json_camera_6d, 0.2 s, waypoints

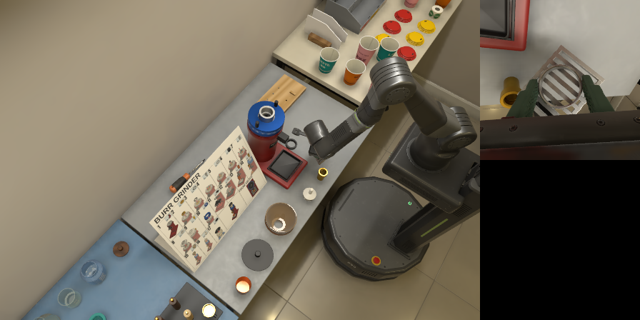R 326 -47 1563, 24 22 94, 30 -94 15, 58. Base. Camera 1450, 3 -47 -88
{"arm": {"position": [0.326, -0.047, 1.563], "rotation": [-0.922, -0.251, 0.295, 0.304, -0.942, 0.146], "gripper": 0.058}, "base": [0.000, 0.000, 0.000]}

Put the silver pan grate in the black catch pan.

{"arm": {"position": [0.312, -0.039, 1.555], "rotation": [-0.833, -0.508, 0.220, 0.520, -0.854, 0.001], "gripper": 0.048}, "base": [0.000, 0.000, 0.000]}
